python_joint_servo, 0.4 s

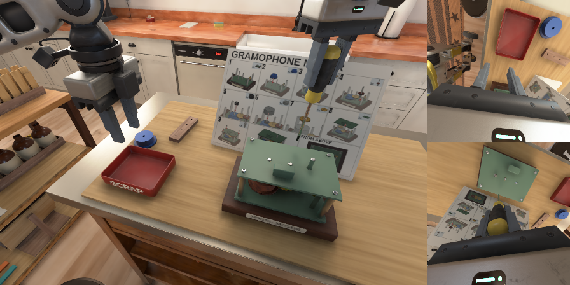R joints 120 9 -105 59 -60 97 16, 512 -47 308, 0 0 -100, -53 85 0, 29. L joints 101 69 -81 119 103 -104 -37, 360 284 223, 0 0 -100, 100 2 0, 38. Torso joints 485. Base. Head 18 41. Camera 120 26 456, 72 24 -66, 31 -95 0
right.servo_j([2.088, 0.154, -1.826, 1.034, -1.048, 1.696, 0.283])
right.gripper.move(0.029)
left.servo_j([1.762, 1.198, -1.419, 2.073, 1.797, -1.819, -0.644])
left.gripper.move(0.038)
torso.move(0.485)
base.move(0.000, 0.000, 0.000)
head.move(0.317, 0.715)

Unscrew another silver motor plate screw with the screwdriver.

right.servo_j([2.149, 0.225, -1.927, 1.102, -0.979, 1.652, 1.130])
right.gripper.move(0.019)
